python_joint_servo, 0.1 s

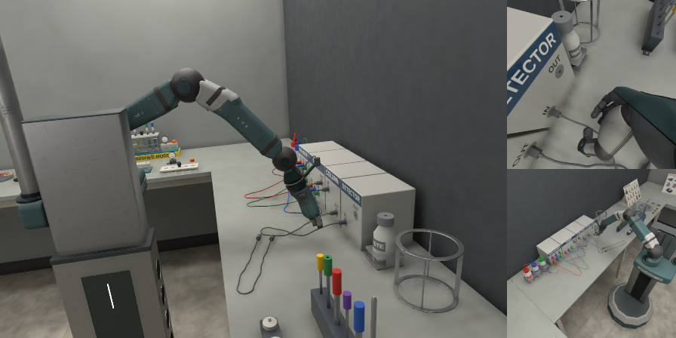R joints 104 56 82 21 94, -69 -655 82, 50 -46 -73, -81 4 -58, 11, tips 17 28 107, 17 66 108, 6 43 74. Torso joints 690. Base. Camera -1070 -322 588, 95 -13 -30, -16 -98 -8
arm.servo_j([1.814, 0.973, 1.432, 0.373, 1.646])
arm.gripper.move(0.011)
arm.move_thumb(0.017, 0.028, 0.107)
arm.move_index(0.017, 0.066, 0.108)
arm.move_middle(0.006, 0.043, 0.074)
torso.move(0.690)
base.move(0.000, 0.000, 0.000)

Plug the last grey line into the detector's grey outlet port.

arm.servo_j([1.814, 0.970, 1.431, 0.379, 1.645])
arm.move_middle(0.006, 0.044, 0.074)
